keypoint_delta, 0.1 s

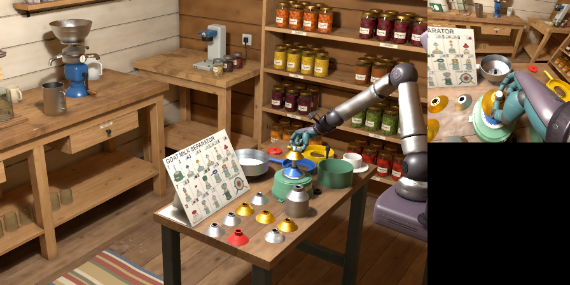R 355 967 2188, -44 87 -24, -48 0 88, 14, tips 18 26 107, 18 65 109, 6 45 63, -10 42 56, -22 42 51. Base. Camera 1178, 0 39 92, 100 0 0

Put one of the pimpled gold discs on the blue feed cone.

R500548500494500512507500487t499509495i502488494m500500500r500500500l500500500
